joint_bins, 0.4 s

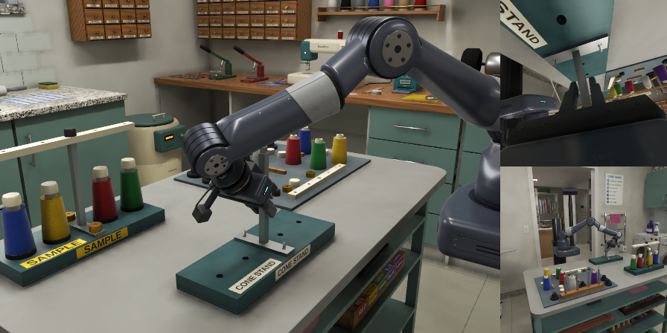R joints -53 71 41 -27 105 -36, 446 349 914, 0 -71 -70, 100 0 0, 24. Torso joints 522. Base. Camera -34 1047 1274, 56 -77 -31, -81 -59 -1

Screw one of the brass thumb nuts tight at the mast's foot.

132 99 137 127 144 119 101 128 128 128 128
